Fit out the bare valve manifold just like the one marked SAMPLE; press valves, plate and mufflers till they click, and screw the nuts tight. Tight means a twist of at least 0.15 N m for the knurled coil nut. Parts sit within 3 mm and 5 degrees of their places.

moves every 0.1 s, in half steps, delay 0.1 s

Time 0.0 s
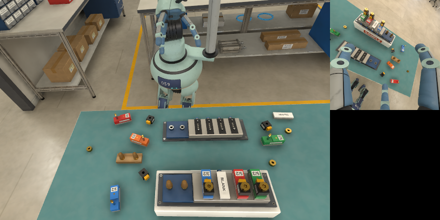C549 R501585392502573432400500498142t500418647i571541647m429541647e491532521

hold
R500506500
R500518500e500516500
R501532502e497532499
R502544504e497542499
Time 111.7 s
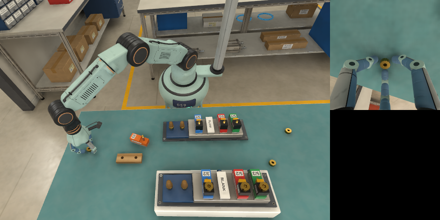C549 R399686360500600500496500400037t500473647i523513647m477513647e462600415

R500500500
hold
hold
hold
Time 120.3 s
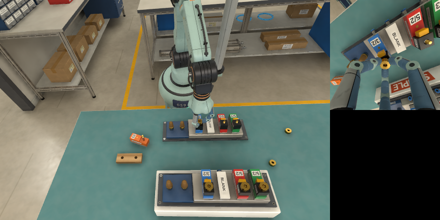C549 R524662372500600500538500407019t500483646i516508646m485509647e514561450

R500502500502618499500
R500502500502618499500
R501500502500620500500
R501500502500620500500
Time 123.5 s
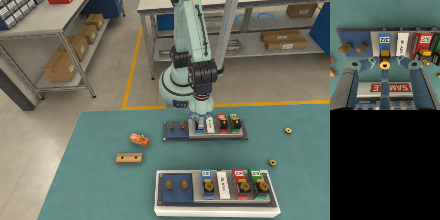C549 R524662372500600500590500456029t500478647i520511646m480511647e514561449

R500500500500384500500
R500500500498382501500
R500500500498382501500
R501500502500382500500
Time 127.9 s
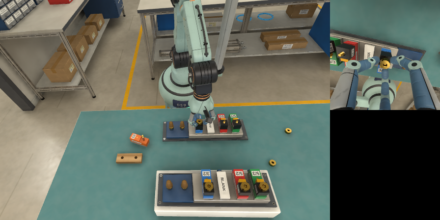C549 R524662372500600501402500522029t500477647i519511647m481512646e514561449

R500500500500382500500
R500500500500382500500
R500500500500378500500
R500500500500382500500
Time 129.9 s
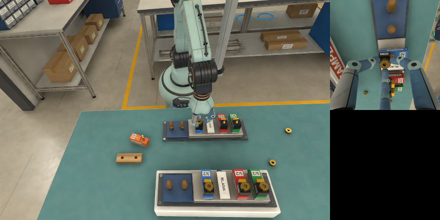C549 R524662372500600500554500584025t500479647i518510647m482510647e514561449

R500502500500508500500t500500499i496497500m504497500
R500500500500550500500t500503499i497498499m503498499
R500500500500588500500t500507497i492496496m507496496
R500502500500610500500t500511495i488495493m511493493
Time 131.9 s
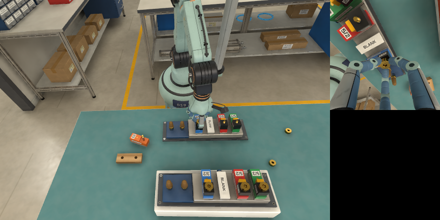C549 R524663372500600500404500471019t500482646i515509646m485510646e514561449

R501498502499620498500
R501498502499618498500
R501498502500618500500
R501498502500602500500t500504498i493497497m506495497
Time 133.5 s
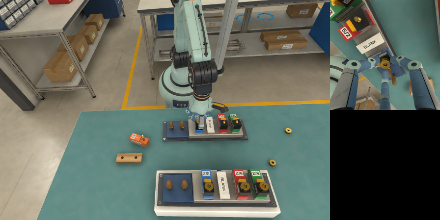C549 R524662372500600500419500441028t500478646i519511647m481511647e514561449

R500500500498384501500
R500500500498384501500
R500500500500384500500
R500500500500386500500
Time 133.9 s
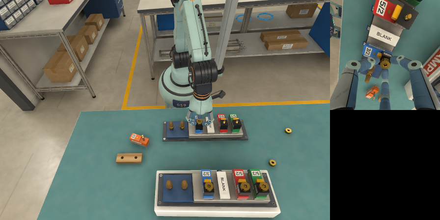C549 R524662372500600499495499400029t500477646i519511647m481511647e514561450

R500500500501384502500
R500500500501384502500
R500500500500384500500
R500500500500386500500
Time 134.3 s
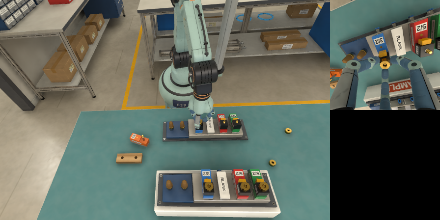C549 R524662372500600500580500439029t500477646i519511647m481511647e514561449

R500500500500382500500
R500500500500382500500
R500500500500382500500
R500500500498386501500
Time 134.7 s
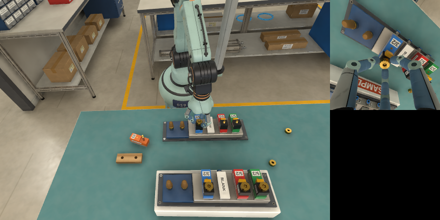C549 R524662372500600500599500512029t500477646i519511647m481511647e514561449

R500500500498384501500
R500500500500384500500
R500500500500384500500
R500500500500402500500t500505500i495497500m504497500
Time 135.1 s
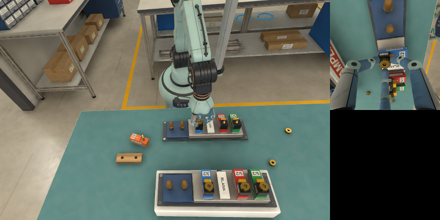C549 R524662372500600500554500584029t500477646i519511647m481511647e514561449

R500500500498434501500
R500500500498464501500t500505500i495497500m504497500
R501500502500486500500t500499500i499500500m505497500
Rt500503499i496497498m504498498
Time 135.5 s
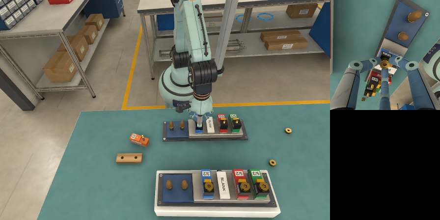C549 R524662372500600500513500599022t500481647i516510647m483509647e514561450

Rt500508496i491494495m508496495
R500500500500500500500i490494495m508496495
R500500500500508500500t500512495i486491492m513494493
R500500500500522500500t500515493i482488489m518491490
R500500500500550500500t500515493i481488489
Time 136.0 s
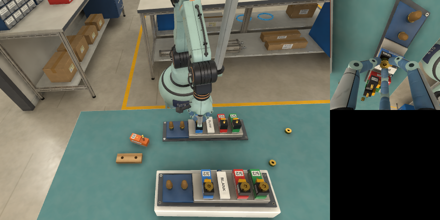C549 R524663372500600500518500598019t500482646i515509647m485508646e514561449

R500498500500582500500t500515492i481489488m518490489
R498498501500602500500t500517492i479488487m518488488
R498500501500610500500t500518491i477488486m520488487
R498498501500610500500t500520490i475486484m523486485
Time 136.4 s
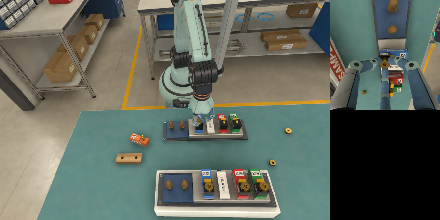C549 R524663372500600500572500569018t500482646i515508646m486508646e514561450

R500498500502610499500t500521489i474485482m524486483
R500498500502608499500
R499498503500608500500t500520489i475485482
R499498503500610500500m524485483
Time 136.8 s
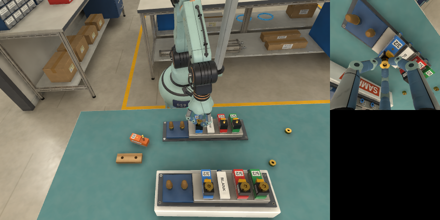C549 R524663372500600500600500504018t500483646i515508646m486509646e514561449

R501498502500610500500
R501498502500610500500
R499498503500610500500
R499498503499608498500
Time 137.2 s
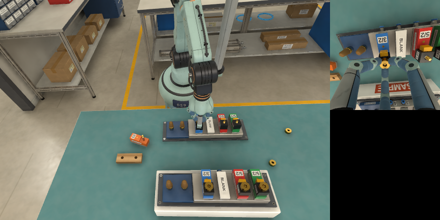C549 R524663372500600500571500429018t500483646i514509646m486508646e514561449

R501498502499610498500
R501498502500608500500
R501498502502608499500
R501498502502608499500
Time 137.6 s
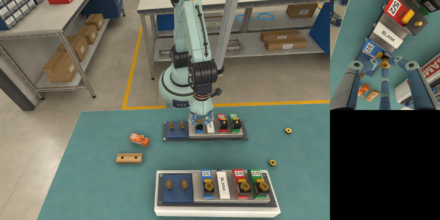C549 R524663372500600500487500401018t500483646i515509646m486509646e514561449

R501498502500610500500
R501498502500594500500
R501498502500566500500
R501498502500538500500
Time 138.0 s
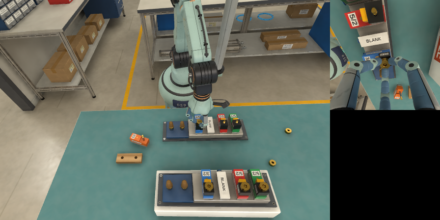C549 R524663372500600500424500435018t500483646i515509646m486509646e514561449

hold
hold
hold
R501498502500516500500t500521488i474484481m524484482
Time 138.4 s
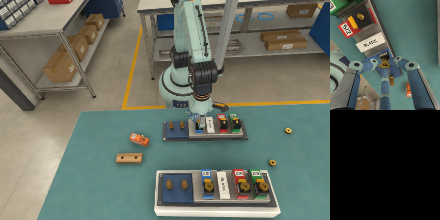C549 R524663372500600500417500444018t500483646i515509646m486509646e514561449

R501498502500534500500
R501498502500538500500
R501498502500540500500
R501496502500540500500
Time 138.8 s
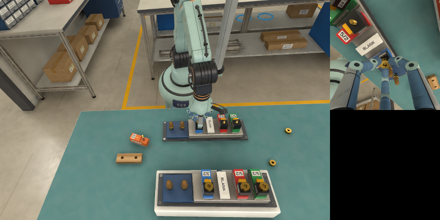C549 R524663372500600500408500461018t500483646i515508646m486509646e514561449

R501496502500538500500
R501498502500538500500
R500498500500540500500
R500496500500540500500
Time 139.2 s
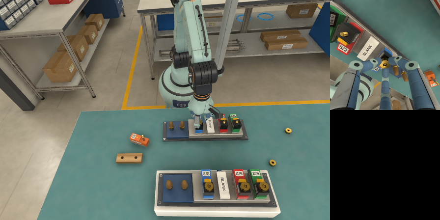C549 R524663372500600500401500490018t500483646i516508646m487509646e514561449

R500496500500540500500i471486481m522482483
R500498500500540500500
R500498500500540500500
R500496500500540500500
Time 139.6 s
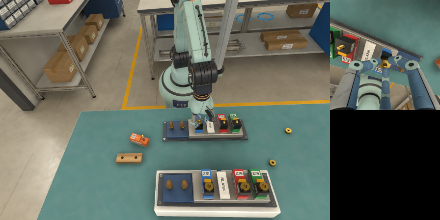C549 R524663372500600500402500520018t500483646i516507646m487510645e514561449

R500496500500538500500
R500498500500530500500i470489480m520480483
R500498500500520500500
R500498500500514500500t501521488i468491480m519478483
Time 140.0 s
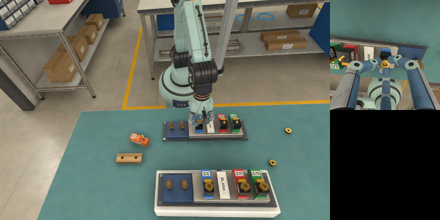C549 R524663372500600500411500545018t500483646i517505646m488511645e514561449

R500496500500514500500
R499496498500514500500
R500500500500494500500t501521488i468492480m518477483
hold
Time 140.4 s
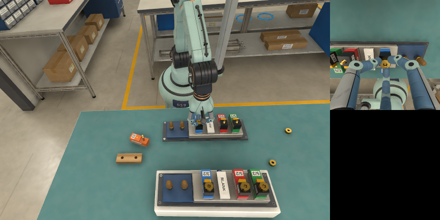C549 R524663372500600500415500553018t500483646i517505646m488511645e514561449

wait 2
Rt501521488i468492480m518476483
Rt501511495i483494492m511490493
Rt500501500i499500500m501500500
Rt500498500i502501500m498501500
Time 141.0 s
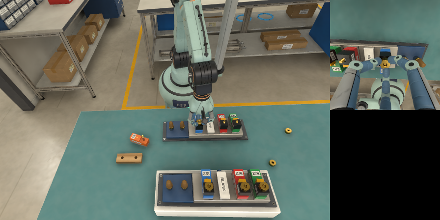C549 R524663372500600500413500549019t500482646i517506647m488511646e514561449

Rt500496500i503502500m496501500
Rt500495500i504504500m494501500
Rt500494500i503505499m493501500
Rt500497500i501504499
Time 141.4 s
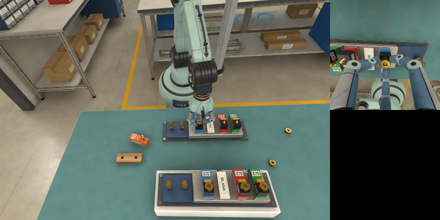C549 R524663372500600500413500549030t500476646i522510647m482513646e514561449

Ri500502500m497500501
hold
hold
R500484500
R502466499500496500500
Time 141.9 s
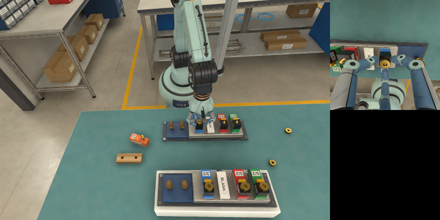C549 R524663372500600500413500549033t500475646i522512647m479513647e514561449

R514456493493482499500
R528458485487466500500
R540470482478454500500
R547486478470450500500t500498500i501501500m498501500
